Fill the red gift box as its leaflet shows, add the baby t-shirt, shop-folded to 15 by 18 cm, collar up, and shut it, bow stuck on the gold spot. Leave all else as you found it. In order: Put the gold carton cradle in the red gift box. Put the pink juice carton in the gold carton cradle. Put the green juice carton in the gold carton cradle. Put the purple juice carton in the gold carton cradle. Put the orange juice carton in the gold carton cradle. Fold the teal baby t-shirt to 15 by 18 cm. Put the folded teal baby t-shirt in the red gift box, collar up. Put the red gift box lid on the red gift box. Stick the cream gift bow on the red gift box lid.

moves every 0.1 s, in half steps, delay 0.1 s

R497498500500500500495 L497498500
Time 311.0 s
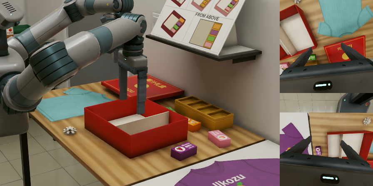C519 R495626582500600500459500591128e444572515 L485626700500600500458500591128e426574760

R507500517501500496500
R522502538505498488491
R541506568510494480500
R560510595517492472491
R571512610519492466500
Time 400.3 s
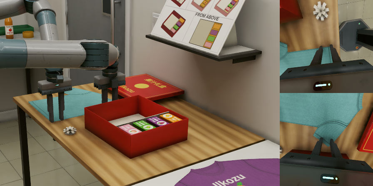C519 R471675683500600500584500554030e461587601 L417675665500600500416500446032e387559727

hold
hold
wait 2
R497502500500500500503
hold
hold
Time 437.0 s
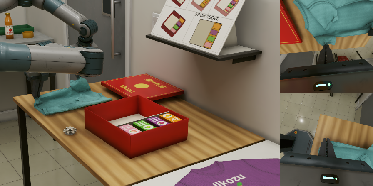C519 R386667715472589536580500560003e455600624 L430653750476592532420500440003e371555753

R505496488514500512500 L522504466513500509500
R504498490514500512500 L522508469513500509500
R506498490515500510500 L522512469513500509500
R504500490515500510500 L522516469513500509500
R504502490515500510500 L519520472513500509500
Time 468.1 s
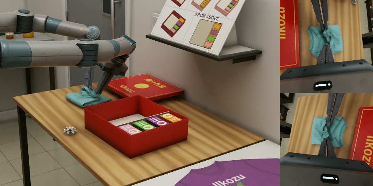C519 R455664721451587508574537556005e449596639 L442665739494587451426463444013e362591769

R502508501500500500506 L503508503
R506506502500500500504 L506504505500500500506
R507500504 L507500504
R507494504500500497505 L507494504501500498503
R505480504504500493500 L506482502504500493500
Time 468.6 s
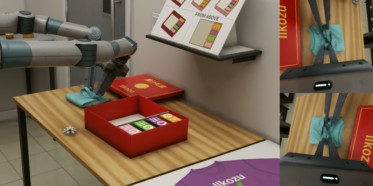C519 R456666722450586508574537556021e447597642 L444666740493587451426462444022e364592768

R504468501508500488500 L505468504508500488500
R501462498510500485500 L502460501510500485500
R497462495513500485500 L497462497513500485500
R491466492513500485500 L491466492513500485500
R486470488515500483500 L485470490513500482500
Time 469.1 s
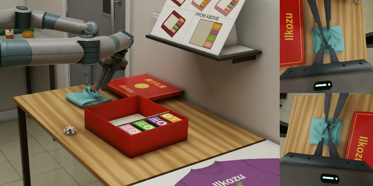C519 R457660722459590513577527558021e451592636 L445660741501590456423473442022e360587771

R481476486512500484500 L482476487512502484500
R478480483512500484500 L479482484512500484500e465470525
R473486482512500486500 L475486480510500485500
R475490480511500488500 L473490479509500487500
R476494482508500491500 L476494482506500490500
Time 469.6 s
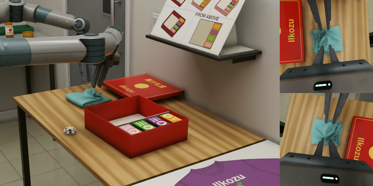C519 R453656719471593522580511559021e457587620 L440656737513593466421489440022e349578779

R479496484505500494500 L482496484504500493500
L487498491
R494498495501500498500
R497498497
hold
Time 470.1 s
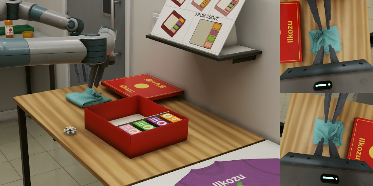C519 R450655717474593525580507559021e459586616 L438656735516593467420493440022e346577781

hold
R488508495500500494500 L487496497500500494500
R480522493496498489500 L476496494499500489503
R471536491493498483500 L460496494496500483500
R467544492492498482500 L451496492495500482500
R474550496490500481500e491496532 L448498492492500485500
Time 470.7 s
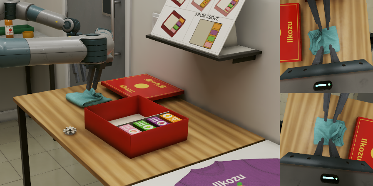C519 R447659716480595522580503560021e458586617 L434655735522591466420497440025e338578786

R486550498488500484500 L451502489492500488500
R496542502488500487500 L461504490494500492500
R505530504489500491500 L468506491494500495503
R512516511 L480502493
R522506514 L488500492500500497500
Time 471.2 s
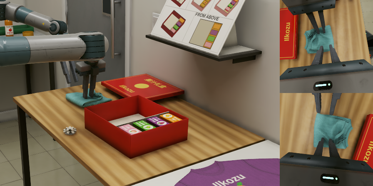C519 R445668717489598515580500560021e457585623 L425656733529588462420501440028e328580790

R531500519 L494498492504500495500
R537498519 L495498493504500495500
R538498517499500502500 L494500495504500495500
R534500516 L494502495503500497503
R532502515496500505500 L492504493504500495500
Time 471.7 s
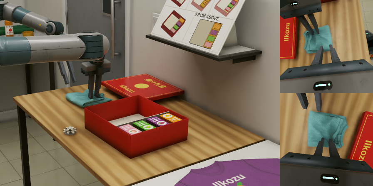C519 R451669721489599513580501560021e455587628 L424656733532588463420504440028e326580791

R532502512498500506500 L494504495
R533500513496500507500 L492504493503500497500
R533500513496500505500 L495504493503502497500
R532500515496500505500 L495504493501500496500
R529498512496500505500 L495504493503500497500
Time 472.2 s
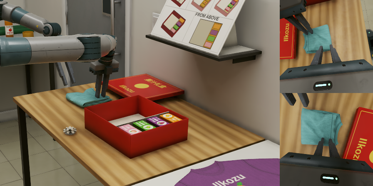C519 R459670724485598510580506560021e452590634 L422658732534587465420507440031e325580791

R525482511502502504500 L495504493503500497500
R519464506506502502503 L497504492504500498500
R507454501510500501500 L499506489507500498500
R494454492513500498500 L501506487508500499500
R472460481515500495500 L502508489509500502500
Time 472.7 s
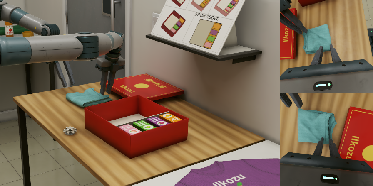C519 R464665727482598512580507560024e451588636 L422659730536588468421510440031e325579791

R453466469517500493500 L502508489510498504500e529486488
R444474464515500495500 L502506489509498505500
R445484465514500496503 L501502490507498504500
R462490477 L501500496506500502500
L500500497
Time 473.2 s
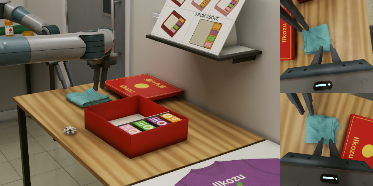C519 R456660722487597522580497560027e457585622 L422661729534590473421512440031e330577789

hold
hold
hold
hold
hold
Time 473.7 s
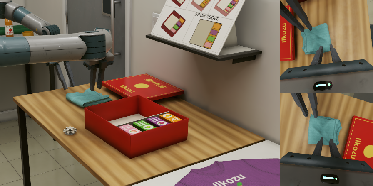C519 R453659720486596524580496560027e458584620 L423661729533591474421512440031e331577789

hold
R486500488504500498500 L500500497
R472500478507500498503 L500504494502500501500
R455506466513500498500e514504448 L499508492504500501500
R445510460515500498500e514506438 L501512487
R443518458515498498500e513510440 L499516486507498501500
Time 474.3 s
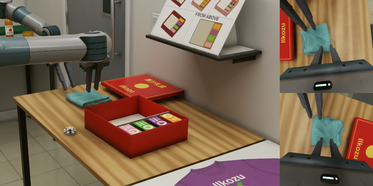C519 R448660717488595528580493560030e459584615 L423662728533591475421513441031e331577788

R445524460514498496500 L498522487507498501500
R451532465510498495500 L496524489507498501500
R455540469507500495503 L497528492506500500500
R469544478 L497532492506500500500
R482542487 L497536495
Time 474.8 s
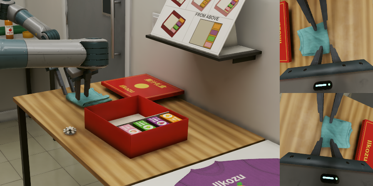C519 R437668709491593537579484559033e461588603 L423668726533592480421515441031e336579787

R494536495 L498534496
R497528497 L498528499
R498520499 L498518499
R498510499 L497510500
R498504499
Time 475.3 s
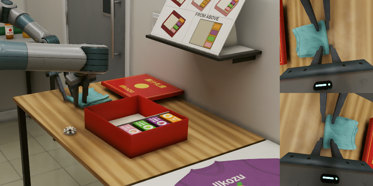C519 R437674709491593537579484559033e461592603 L423674725533593481421516441031e337582786

hold
hold
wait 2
R497502497500500500495 L497504497499500502497
R495502496 L495504496
R494502495500500500493 L494504498499500502496
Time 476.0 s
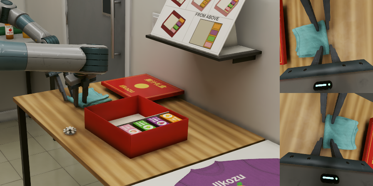C519 R436674709491592537579484559029e461592603 L423674725533592481421516441028e337582786

R494502495499500502493 L493504496499500502493
R494504495
R495504496499500502493 L493506496500500503493
R495504496 L493506496
R497504495499500502495 L493506496502500501495
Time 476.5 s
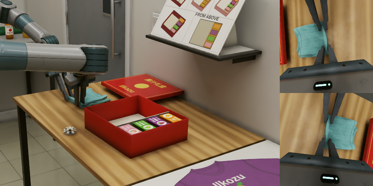C519 R436674708491592537579484559017e461592602 L422674725533592481421516441016e337582786

R495504493 L493506496
R495506493497500500495 L493508496499500502496
R494506495
R494506495498500499497 L493508496499500502496
R494506495 Le505496497
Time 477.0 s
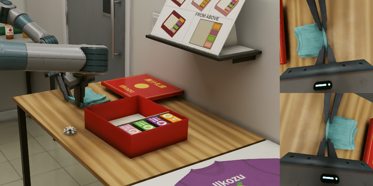C519 R435673708491592537579484559008e461592602 L422673725534592481421517441008e336582787

R494508495499500502500 L493508496500500503500
L493508496
R497506495499500502497 L493508496499500504497
hold
R495508496
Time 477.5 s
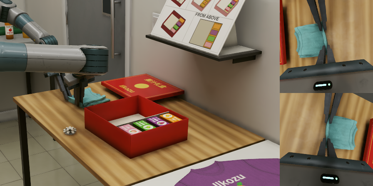C519 R435673707491592538579483559007e461592602 L421673724534592481421517441007e337581786

hold
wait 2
R497498497e499494507 L496498499502500501500
R500486497e500484503 L497488500
R504470501500500497500 L502472501501500498500
R506456505501500496500 L505458504501500498497
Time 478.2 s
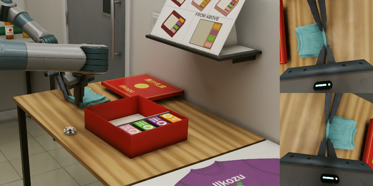C519 R435672707491592538579483559007e461590602 L422672725534592482421517441007e337579786

R509446508502500494500 L508448507503500497500
R511442509504500495500 L511444509504500495500
R513444509 L513444509504500495500
R515448510503500497500 L516446512
R518448513 L518448513
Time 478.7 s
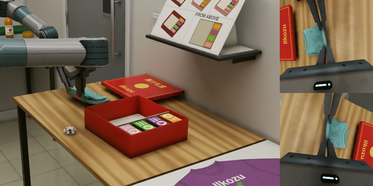C519 R438661709494592539579480558007e461585601 L424662726536592483422520441006e335574787

R519448514500500500500 L518450513499500502500
R519450514497498503500 L519450514
R518450513 L519450514497500503500
R519450514497500503500 L521450513497500503500
R519450514496500505500 L521450513496500505500
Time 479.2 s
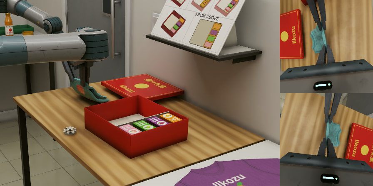C519 R442651713493592539578481559007e461580603 L428651730535592482421518441006e335569786

R519450514496500505500 L519450514498500506500
R518450516496500505500 L519450514498500506500
R517450515495500506500 L517450515496500507500
R516450512495500506500e493476523 L516450512495500506500
R515448508495500506500 L515448508495500506500
